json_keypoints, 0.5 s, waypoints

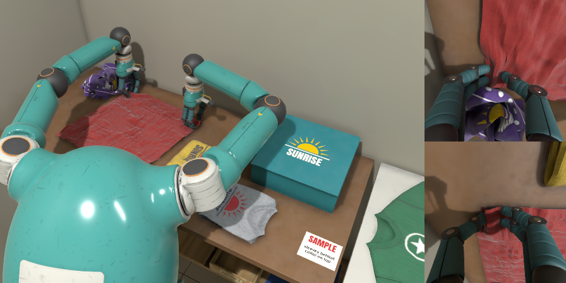R 547 -126 17, -1 1 -100, -90 43 1, 19, tips 0 -21 145, 12 16 146, -12 14 147. L 688 161 17, 1 -1 -100, -96 29 -1, 19, tips 0 18 145, 12 -17 146, -12 -19 146. Base. Camera -488 -357 897, 73 12 -68, 16 -99 0
{"right": {"points": [547.6, -127.5, 136.8, 564.3, -134.7, 16.6, 529.0, -118.0, 17.0], "thumb": [0.0, -20.7, 144.8], "index": [11.5, 16.4, 146.1], "middle": [-11.5, 14.4, 146.5]}, "left": {"points": [687.3, 162.0, 136.8, 669.4, 166.6, 16.7, 706.5, 155.5, 16.9], "thumb": [0.0, 18.1, 145.4], "index": [11.5, -16.9, 146.4], "middle": [-11.5, -18.6, 146.3]}, "base": [0.0, 0.0, 0.000]}

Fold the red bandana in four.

{"right": {"points": [542.7, -124.8, 133.2, 551.4, -128.5, 13.0, 530.2, -118.5, 13.5], "thumb": [0.0, -14.1, 145.3], "index": [11.5, 7.6, 146.5], "middle": [-11.5, 5.1, 146.6]}, "left": {"points": [681.9, 163.6, 131.8, 670.5, 166.3, 11.8, 693.0, 159.6, 11.8], "thumb": [0.0, 9.5, 145.3], "index": [11.5, -9.0, 146.3], "middle": [-11.5, -10.9, 146.2]}}
